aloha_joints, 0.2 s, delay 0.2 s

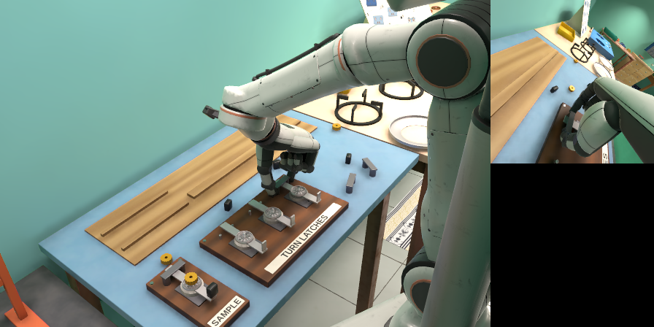R joints -22 3 122 -63 74 92, 517 38 38, 0 0 -100, 36 -93 0, 27, tips 20 32 176, 22 99 178, 9 63 89, -14 61 80, -32 59 72. Torso joints 359. Base. Camera -288 490 736, 75 -34 -57, -44 -90 -4
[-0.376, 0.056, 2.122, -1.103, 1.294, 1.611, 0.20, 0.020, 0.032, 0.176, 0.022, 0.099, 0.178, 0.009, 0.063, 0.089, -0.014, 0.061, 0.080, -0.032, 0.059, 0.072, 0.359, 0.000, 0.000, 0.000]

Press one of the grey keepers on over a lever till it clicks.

[-0.378, 0.055, 2.118, -1.102, 1.307, 1.606, 0.09, 0.025, 0.072, 0.163, 0.027, 0.062, 0.165, 0.009, 0.064, 0.089, -0.014, 0.061, 0.080, -0.031, 0.059, 0.072, 0.359, 0.000, 0.000, 0.000]
